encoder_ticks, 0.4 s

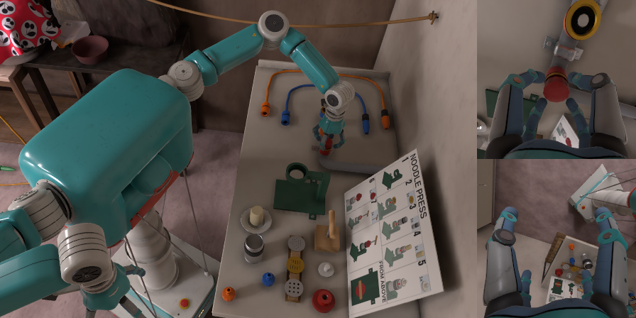R joints 127 92 -90 118 -54 102 142, 327 -329 376, 0 0 -100, 0 100 0, 126, tips 0 -73 123, 72 0 123, 0 72 123, -72 0 123. L joints 85 88 -101 90 -75 66 102, 449 514 95, 1 -1 -100, 4 100 -1, 48, tips 0 31 123, 30 0 123, 0 -30 123, -31 0 123. Torso joints 403. Base. Camera 659 -439 1147, -32 54 -78, 85 52 1
3489,3099,1026,3386,1439,3204,3667,126,0,-73,123,72,0,123,0,72,123,-72,0,123,3011,3046,895,3072,1197,2797,3209,48,0,31,123,30,0,123,0,-30,123,-31,0,123,403,0,0,2048

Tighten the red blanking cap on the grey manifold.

3489,3099,1025,3386,1439,3204,3667,126,0,-73,123,72,0,123,0,72,123,-72,0,123,3012,3045,892,3072,1195,2795,3337,47,0,31,123,30,0,123,0,-30,123,-30,0,123,403,0,0,2048
